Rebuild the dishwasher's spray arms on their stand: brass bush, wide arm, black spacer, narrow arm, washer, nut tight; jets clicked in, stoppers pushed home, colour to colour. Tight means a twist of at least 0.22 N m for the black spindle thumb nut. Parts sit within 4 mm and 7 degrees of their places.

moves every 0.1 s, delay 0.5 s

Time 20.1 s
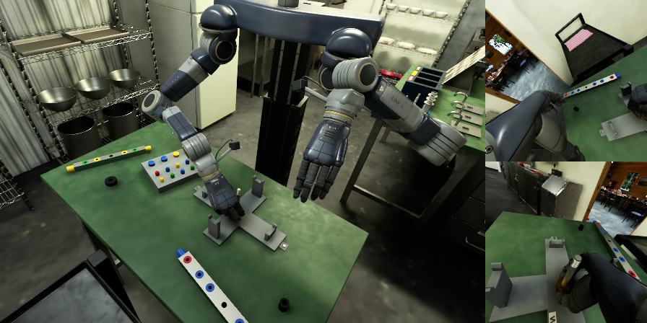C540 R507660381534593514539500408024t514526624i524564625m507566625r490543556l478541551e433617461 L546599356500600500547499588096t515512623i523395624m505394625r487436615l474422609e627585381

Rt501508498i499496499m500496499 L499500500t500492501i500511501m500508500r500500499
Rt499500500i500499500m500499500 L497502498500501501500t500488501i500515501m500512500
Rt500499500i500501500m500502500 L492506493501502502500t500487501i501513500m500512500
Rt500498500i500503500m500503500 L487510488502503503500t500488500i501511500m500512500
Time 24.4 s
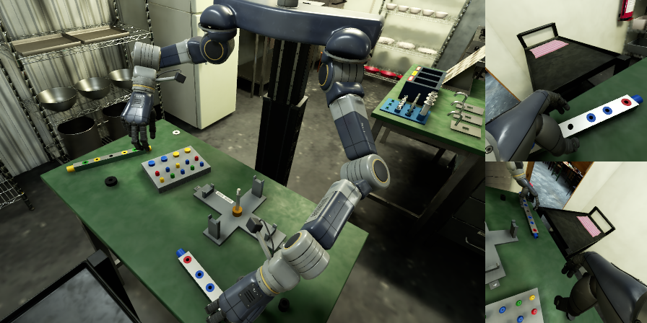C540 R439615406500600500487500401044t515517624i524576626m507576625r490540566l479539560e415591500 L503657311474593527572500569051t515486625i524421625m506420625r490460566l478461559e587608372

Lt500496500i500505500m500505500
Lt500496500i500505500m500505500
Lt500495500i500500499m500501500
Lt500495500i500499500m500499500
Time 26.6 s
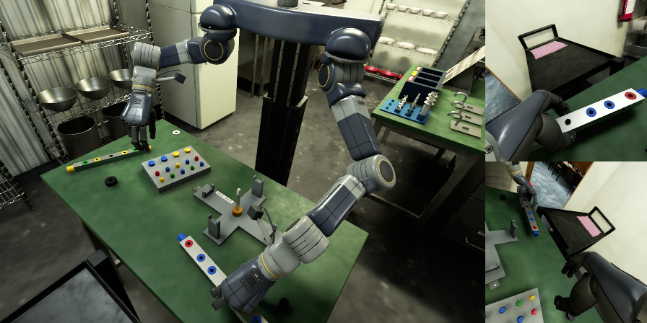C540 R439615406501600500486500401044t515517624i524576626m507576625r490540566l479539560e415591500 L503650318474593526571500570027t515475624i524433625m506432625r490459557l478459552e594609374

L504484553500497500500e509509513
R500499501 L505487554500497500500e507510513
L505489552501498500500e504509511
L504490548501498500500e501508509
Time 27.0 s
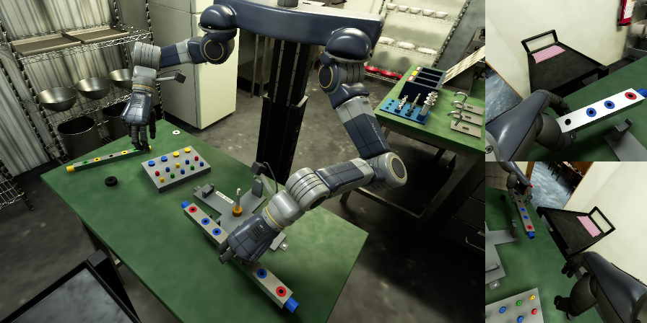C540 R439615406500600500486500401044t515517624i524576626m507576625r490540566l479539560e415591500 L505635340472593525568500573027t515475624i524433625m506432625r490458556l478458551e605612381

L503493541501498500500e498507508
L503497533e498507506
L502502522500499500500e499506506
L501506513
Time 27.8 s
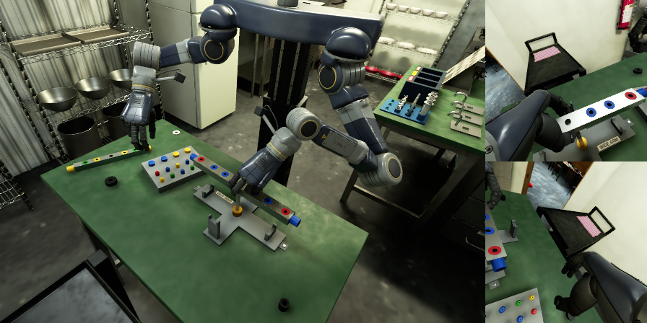C540 R439615406501600500486500401044t515517624i524576626m507576625r490540566l479539560e415591500 L508627379470593523561500579027t515475624i524433625m506432625r490457556l478458551e609620391

hold
hold
L501501500501499500500
L501503499
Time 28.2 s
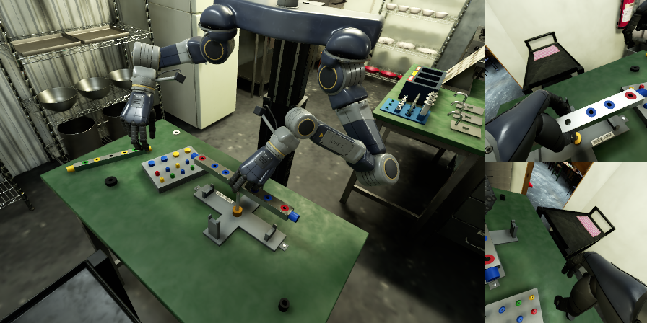C540 R439615406500600500486500401044t515517624i524576626m507576625r490540566l479539560e415591500 L508630382470593523561500579027t515475624i524433625m506432625r490457556l478458551e609621393

L501504499501499500500
L501504500
L501504501t504473491i498516495l500500499
L501503501
L501501501
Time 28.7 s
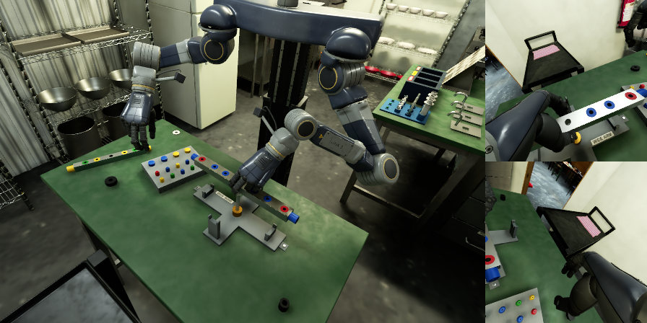C540 R439615406500600500486500401044t515517624i524576626m507576625r490540566l479539560e415591500 L508631381470592523560500580027t515475624i524433625m506432625r490457556l478458551e609622394

L501500501
hold
hold
L501509501
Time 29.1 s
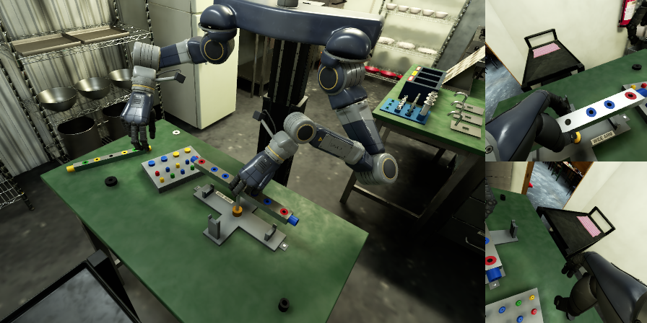C540 R439615406500600500486500401044t515517624i524576626m507576625r490540566l479539560e415591500 L508633381470592524560499580027t515475624i524433625m506432625r490457556l478458551e610622395

L501519501
L501525501
L501529501e508504514
L501527501e507502511
L502523501
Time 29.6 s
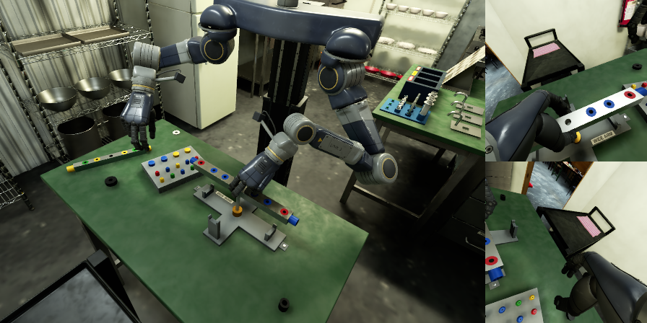C540 R439615406500600500486500401044t515517624i524576626m507576625r490540566l479539560e415591500 L508634381470592524560499580027t515475624i524433625m506433625r490457556l478458551e610623397

L501516501
L501510501
L501507501
L501506501
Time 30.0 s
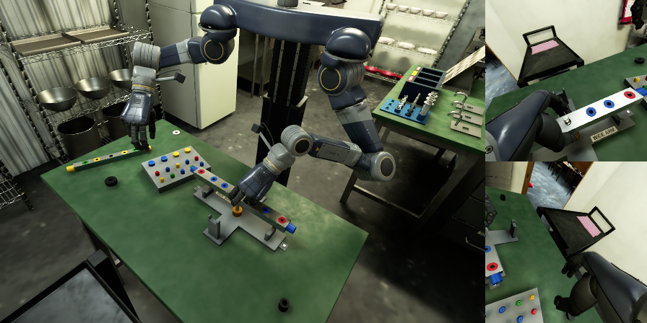C540 R439615406501600500486500401044t515517624i524576626m507576625r490540566l479539560e415591500 L508646381470592524560499580027t516475624i523433625m506433625r490457556l478458551e614626404

L501503501
hold
hold
L501500501t502486497i499508498m500507498
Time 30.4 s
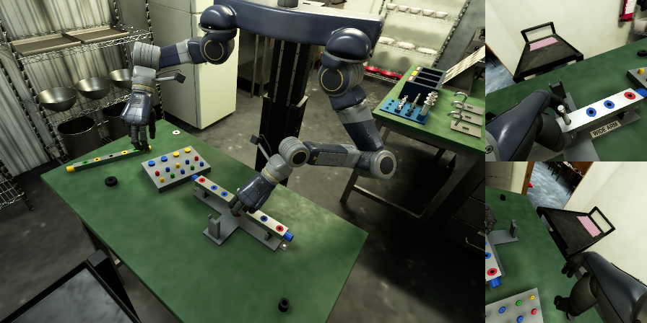C540 R439615406500600500486500401044t515517624i524576626m507576625r490540566l479539560e415591500 L508653381470592524560499580027t515475624i524433625m506433625r490457556l478458551e615626406

Lt500501500i500501500m500501500
Lt500501500i500498500m500499500
Lt500502500i500497500m500497500
Lt500503500i500496500m500496500
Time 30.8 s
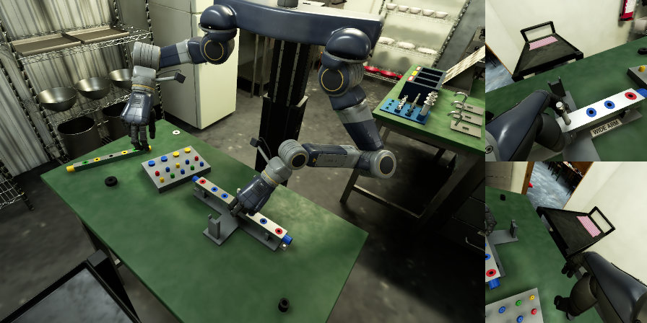C540 R439615406500600500486500401044t515517624i524576626m507576625r490540566l479539560e415591500 L508655381470592524560499580027t515475624i524433625m506432625r490457556l478458551e615626407

L501500500t500507500i500493500m500492500r500501502l500501501
L501500500t500507500i500493500m500493500r501503503l501502505
Lr500502506l501501504
Lr500501504l501502504
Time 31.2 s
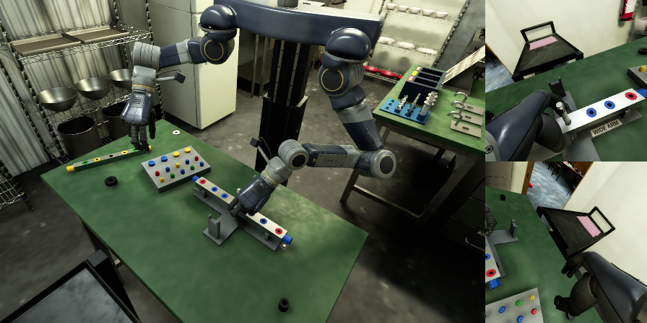C540 R439615406500600500486500401044t515517624i524576626m507576625r490540566l479539560e415591500 L508655381470592524560499580031t515477624i524431626m506431626r490457556l478458551e615626407

Lr500500503l501501504
Lr500500502l500501504
Lr500500502
L501497501r500500502
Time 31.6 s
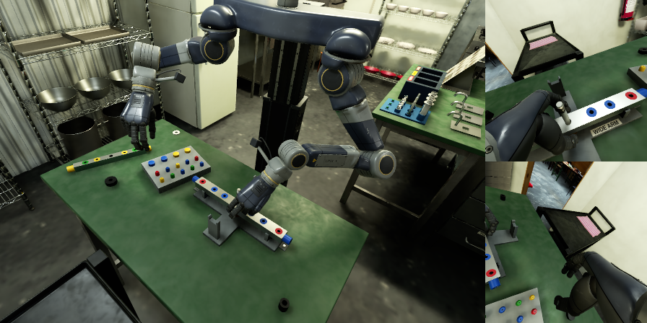C540 R439615406500600500486500401044t515517624i524576626m507576625r490540566l479539560e415591500 L508655381470592524560499580046t515484624i524423626m506422626r490460560l478460554e615626407

L501493501r500500502
L501487499r500500502
L502480497500500499500
L507478488498498498500
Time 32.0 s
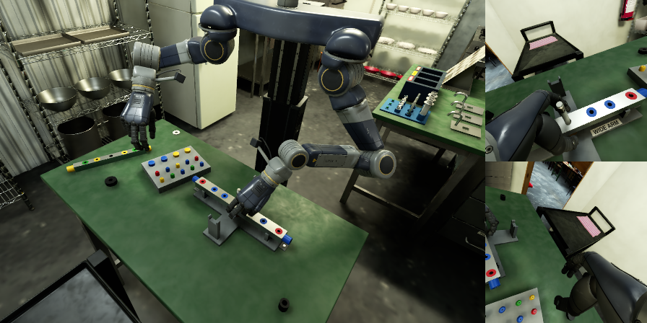C540 R439615406500600500486500401044t515517624i524576626m507576625r490540566l479539560e415591500 L508655381470592524560499580048t515485624i524422626m506422626r490460563l478461558e615626407

L513481475497495496500
L517485464497492495500
L519489458496491494500
L521493455496491493500e503485481
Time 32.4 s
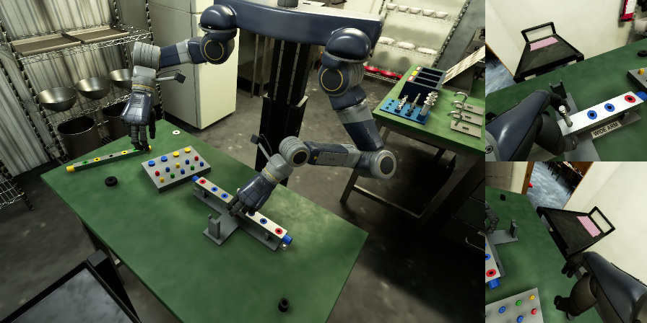C540 R439615406500600500486500401044t515517624i524576626m507576625r490540566l479539560e415591500 L509649380470592524560499580048t515485624i524422626m506422626r490460566l478461559e614626404

L521495454496491493500e503483481
L521498454496491493500e502486483
L521501454496491493500e500488485
L521503454496491493500e498488486
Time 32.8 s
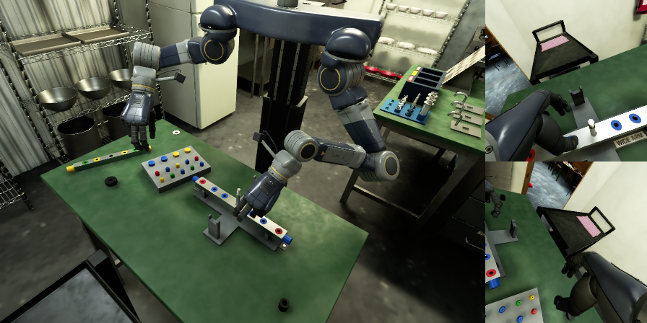C540 R439615406500600500486500401044t515517624i524576626m507576625r490540566l479539560e415591500 L515642365475596516551499586048t515485624i524422626m506422626r490460566l478461559e613622398

L521506454496491493500e497488486
L520508456497491493500
L519510459497492493500
L516511465497493494500
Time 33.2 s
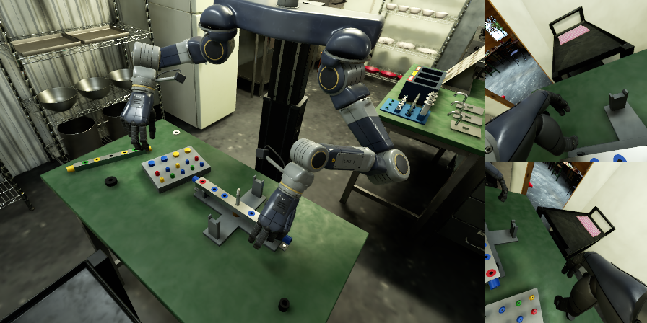C540 R439615406500600500486500401044t515517624i524576626m507576625r490540566l479539560e415591500 L525642344484598508538499592048t515485624i524422626m506422626r490460566l478461559e614615390

L513510471498494495500
L510510480499496496500
L506511490499498498500
L502510497e499501500
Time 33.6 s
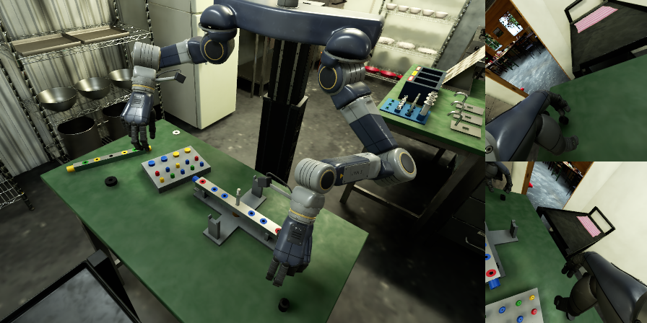C540 R439615406500600500486500401044t515517624i524576626m507576625r490540566l479539560e415591500 L534646323494600502526499597048t515485624i524422626m506422626r490460566l478461559e612611384

L501507501
L501503501
L500501501500499500500
hold
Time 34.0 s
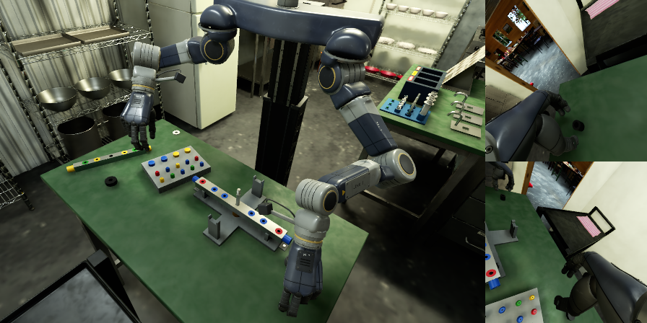C540 R439615406500600500486500401044t515517624i524576626m507576625r490540566l479539560e415591500 L538651313500600501519499598048t515485624i524422626m506422626r490460566l478461559e610610382

hold
hold
L501507501t500495500i500506500m500506500
L500515501
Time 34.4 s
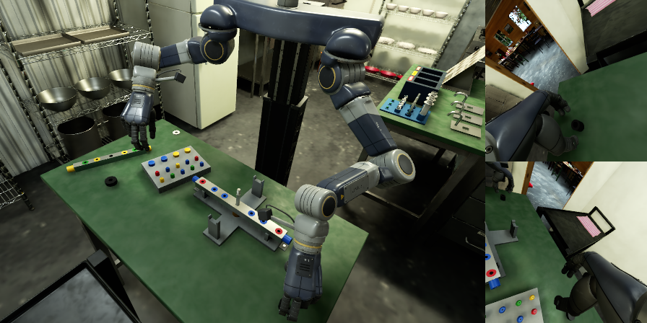C540 R439615406500600500486500401044t515517624i524576626m507576625r490540566l479539560e415591500 L538653313500600500519500598048t515485624i524422626m506422626r490460566l478461559e609610382

L500517501t500495500i500506500m500506500
L500515501t500495500i500506500m500506500
L501510501t500496500i500506500m500506500
L501506501t500496500i500506500m500506500
L501503501t500495500i500506500m500506500
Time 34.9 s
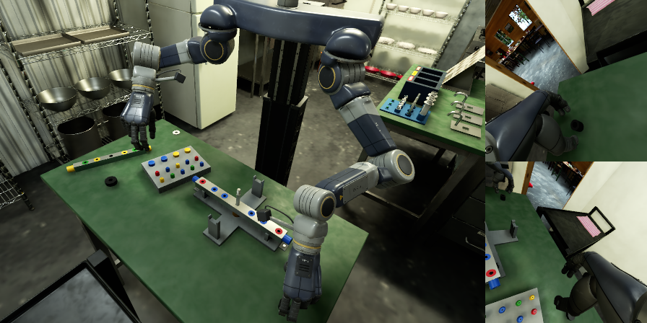C540 R439615406500600500486500401044t515517624i524576626m507576625r490540566l479539560e415591500 L538654313500600500519500598045t515484624i524424626m506423626r490460566l478461559e609611382

Lt500495500i500506500m500506500
Lt500495500i500506500m500506500
Lt500495500i500506500m500506500
Lt500499500i500501500m500506500
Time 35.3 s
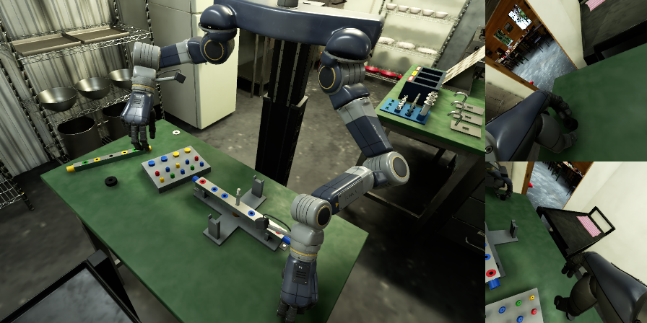C540 R439615406500600500486500401044t515517624i524576626m507576625r490540566l479539560e415591500 L538661313500600500519500598029t515477625i524433626m506433626r490460566l478461559e608614384

Lt500495499i499503499m500502499
Lt501489497i499505498m500503497r500499498l501499499
Lt501484496i499507498m500505497r500500497l501499497
Lt501486496r500500497
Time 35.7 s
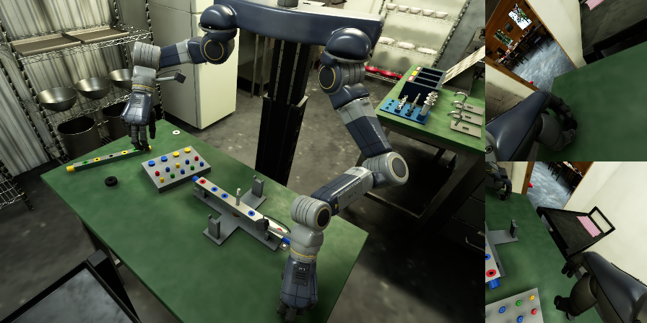C540 R439615406500600500486500401044t515517624i524576626m507576625r490540566l479539560e415591500 L538662313500600500519500598018t515473625i524439626m506440626r490460566l478461559e608614384

Lt501485496i499508497m500507497r500500497l501500497
L500499501i498509497r500500497
L500496501r500500497l500499498
L500492501499501501500m499508497r500500497l500500498e502495497
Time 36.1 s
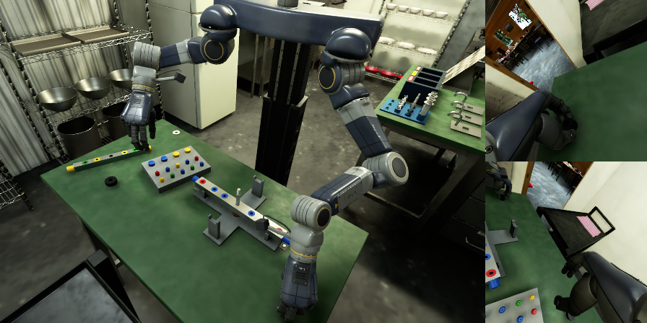C540 R439615406500600500486500401044t515517624i524576626m507576625r490540566l479539560e415591500 L538662313500600500519500598016t515472625i524441626m506441625r490460565l479461558e608614384

L499485505499502501500t502485496l500500498
L497480511500503500500t502484496r500499497l500499498
L492476520500506500500l500499498
L487473530500509500500
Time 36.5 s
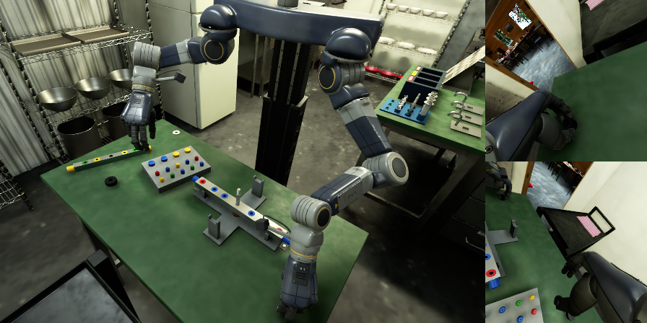C540 R439615406500600500486500401044t515517624i524576626m507576625r490540566l479539560e415591500 L538662313500600500518500598015t515471625i524441626m506441626r490460561l479460555e608614384

L484473537500511499500t501484495r499499499l500499499e505493497
L483473541501512499500e504492496
L482474544501513500500e502494496
L481475545500514500500r500498499e499495495
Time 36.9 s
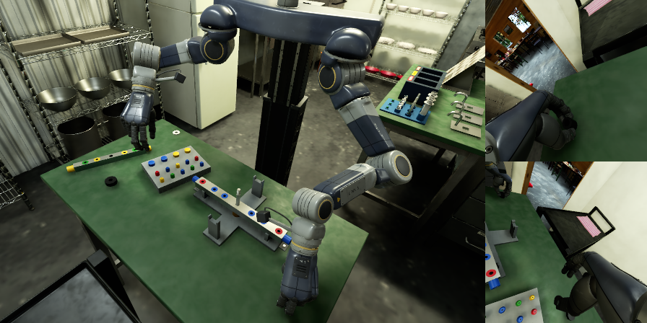C540 R439615406500600500486500401044t515517624i524576626m507576625r490540566l479539560e415591500 L537654317500600500522500597015t515471625i524441626m506442626r490459558l479459552e611612384

L480477546501514500500e496495493
L480479546501514500500e493494491
L480482547500515500500e490495490
L479484548500515500500e486496488
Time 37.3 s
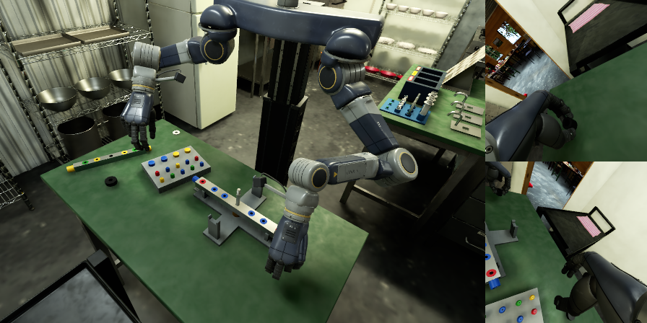C540 R439615406500600500486500401044t515517624i524576626m507576625r490540566l479539560e415591500 L529642333500600500539500592015t515471625i524441626m506442626r490458556l478458551e613609383

L480487546501514500500e483496487
L481489543501513500500e481496487
L484493538501512500500
L487497531500510500500
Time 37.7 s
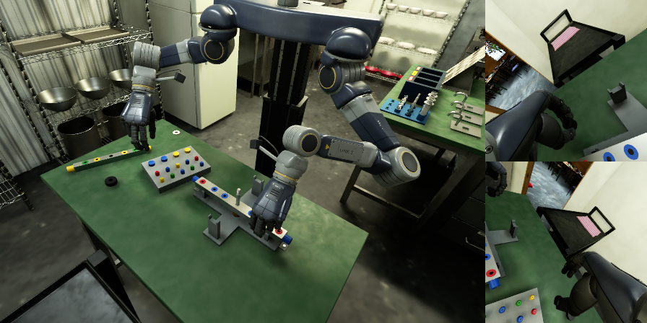C540 R439615406500600500486500401044t515517624i524576626m507576625r490540566l479539560e415591500 L521633353500600499558500582015t515471624i524441626m506442626r490457556l478458551e610607380

L492502522500506500500
L496506513501503500500
L499506506
L500504501
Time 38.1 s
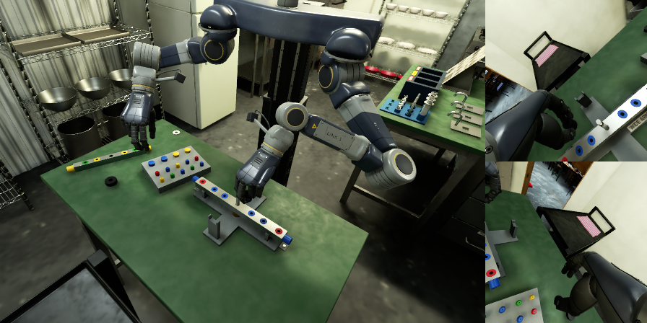C540 R439615406500600500486500401044t515517624i524576626m507576625r490540566l479539560e415591500 L512627373500600500574500567015t515471624i524441626m506442626r490457556l478458551e602605374

L501503500
hold
hold
hold
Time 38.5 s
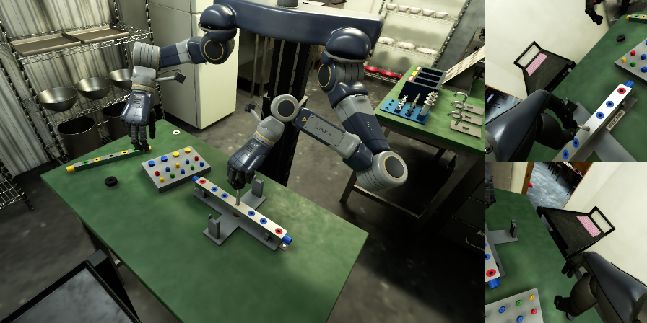C540 R439615406500600500486500401044t515517624i524576626m507576625r490540566l479539560e415591500 L508629382501600500579499561015t515471624i524441626m506442626r490457556l478458551e598607374

L500501500501500502500
L500503499501500504500
L500504499501500503500
L501505500
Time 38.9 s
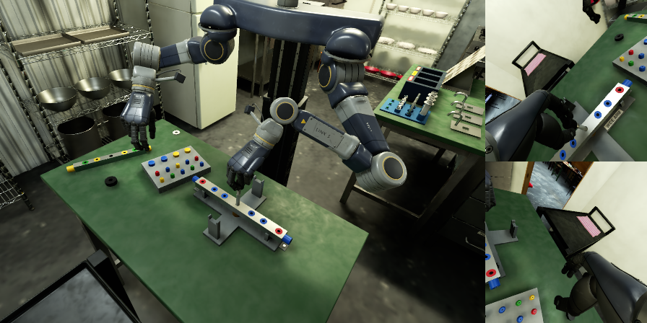C540 R439615406500600500486500401044t515517624i524576626m507576625r490540566l479539560e415591500 L508630382501600500579499561015t515471624i524441626m506442626r490457556l478458551e599607375

L501505501
L501504501
hold
L501501501
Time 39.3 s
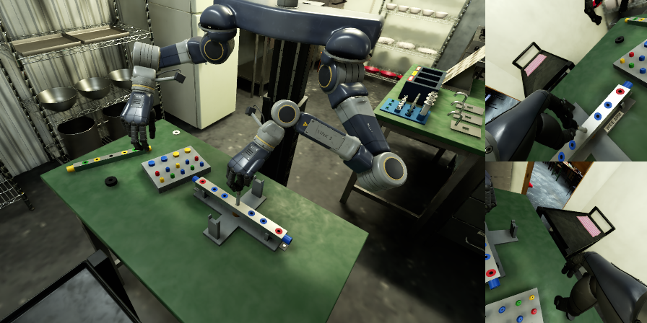C540 R439615406501600500486500401044t515517624i524576626m507576625r490540566l479539560e415591500 L508631381497600502579501561015t515471624i524441626m506442626r490457556l478458551e601609376

hold
hold
L501507501
L501515501e506504505
